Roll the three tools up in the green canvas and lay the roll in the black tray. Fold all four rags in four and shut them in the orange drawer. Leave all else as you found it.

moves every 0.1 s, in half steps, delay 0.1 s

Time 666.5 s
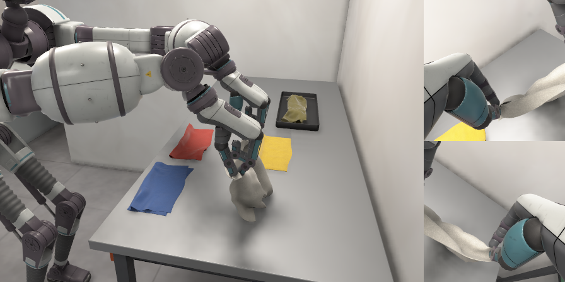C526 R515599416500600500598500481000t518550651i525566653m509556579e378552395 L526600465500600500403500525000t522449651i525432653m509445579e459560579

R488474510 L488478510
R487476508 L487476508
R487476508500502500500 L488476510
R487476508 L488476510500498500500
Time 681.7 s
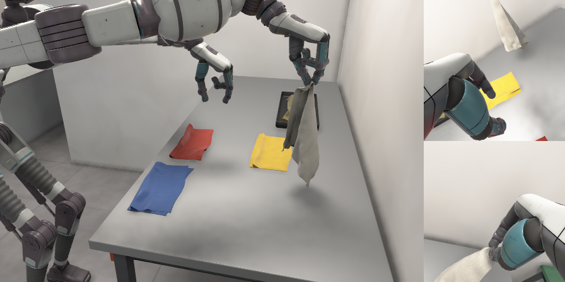C526 R564561463517598488582479446000t519550652i525566653m509556579e423533450 L505592515500600500402500522027t521475653i522409655m509446592e457560633

hold
hold
hold
hold
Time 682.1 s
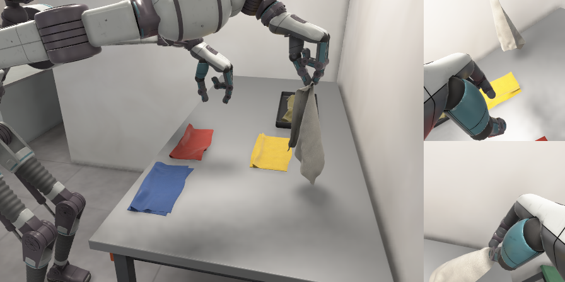C526 R564561463517598488582479446000t519550652i525566653m509556579e423533450 L505592515500600500402500522027t521475653i522409655m509446592e457560633

hold
hold
hold
hold
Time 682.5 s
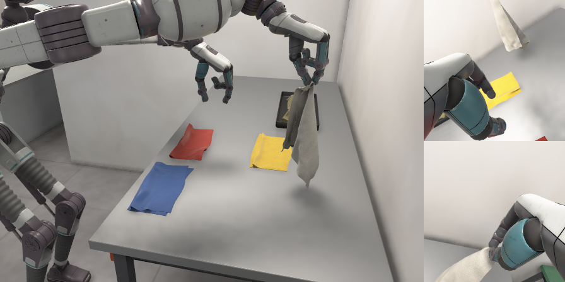C526 R564561463517598488582479446000t519550652i525566653m509556579e423533450 L505592515500600500402500522027t521475653i522409655m509446592e457560633

hold
hold
hold
hold
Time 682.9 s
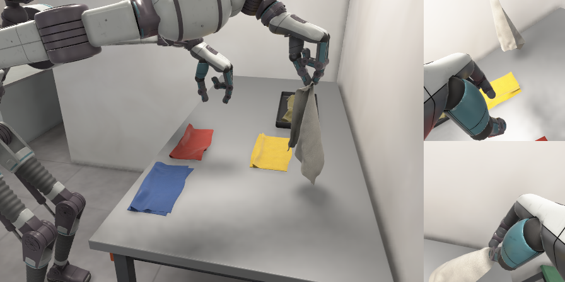C526 R564561463517598488582479446000t519550652i525566653m509556579e423533450 L505592515500600500402500522027t521475653i522409655m509446592e457560633

hold
hold
hold
hold
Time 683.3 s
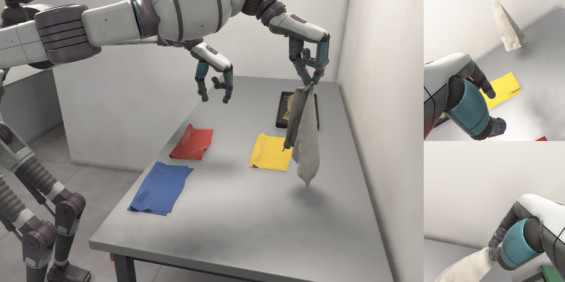C526 R564561463517598488582479446000t519550652i525566653m509556579e423533450 L505592515500600500402500522027t521475653i522409655m509446592e457560633

hold
hold
hold
hold
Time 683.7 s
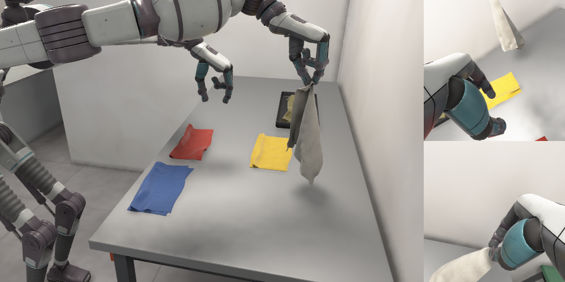C526 R564561463517598488582479446000t519550652i525566653m509556579e423533450 L505592515500600500402500522027t521475653i522409655m509446592e457560633

hold
hold
hold
hold
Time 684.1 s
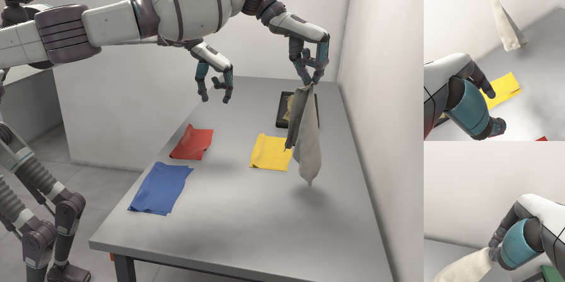C526 R564561463517598488582479446000t519550652i525566653m509556579e423533450 L505592515500600500402500522027t521475653i522409655m509446592e457560633

hold
hold
hold
hold
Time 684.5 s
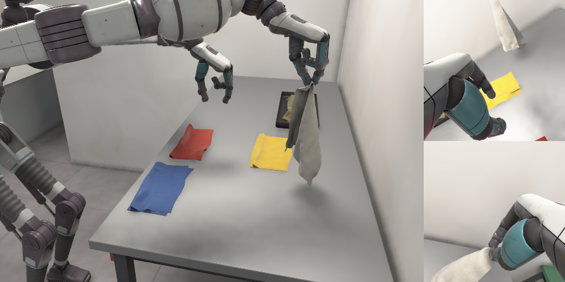C526 R564561463517598488582479446000t519550652i525566653m509556579e423533450 L505592515500600500402500522027t521475653i522409655m509446592e457560633

hold
hold
hold
hold
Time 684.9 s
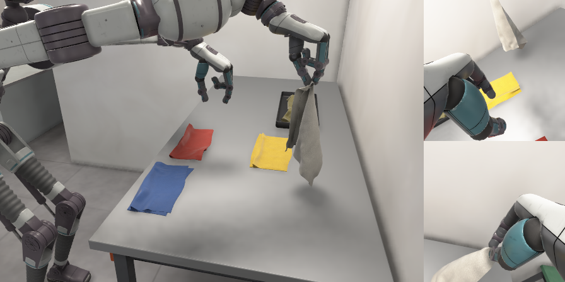C526 R564561463517598488582479446000t519550652i525566653m509556579e423533450 L505592515500600500402500522027t521475653i522409655m509446592e457560633

hold
hold
hold
hold
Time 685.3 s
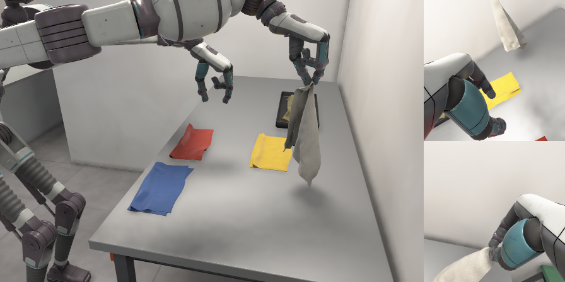C526 R564561463517598488582479446000t519550652i525566653m509556579e423533450 L505592515500600500402500522027t521475653i522409655m509446592e457560633

hold
hold
hold
hold
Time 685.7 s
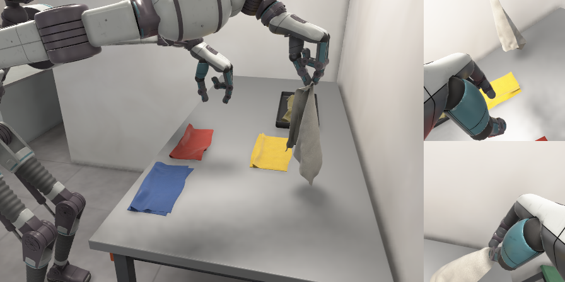C526 R564561463517598488582479446000t519550652i525566653m509556579e423533450 L505592515500600500402500522027t521475653i522409655m509446592e457560633

hold
hold
hold
hold
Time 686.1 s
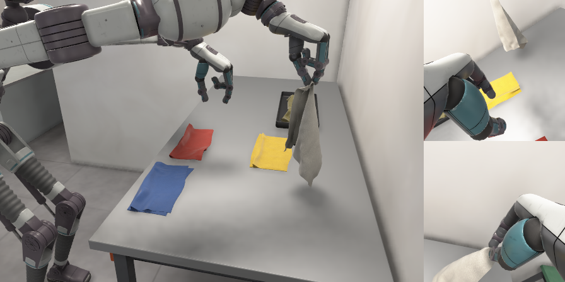C526 R564561463517598488582479446000t519550652i525566653m509556579e423533450 L505592515500600500402500522027t521475653i522409655m509446592e457560633

hold
R500500500500492500500
R500500498500484500500e492498481
R499500496502480500500
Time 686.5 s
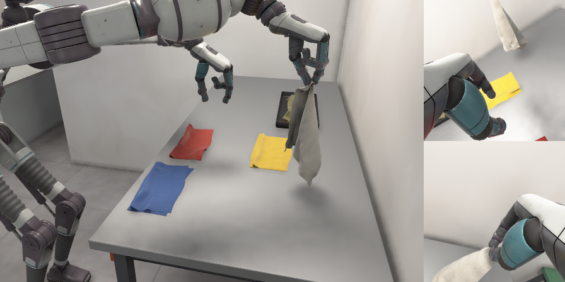C526 R564561463517598489583479449000t519550652i525566653m509556579e423533450 L505592515500600500402500522027t521475653i522409655m509446592e457560633

R498500498502480500500
R495502497500480500500
R496502499500478500500
R496502499502478500500
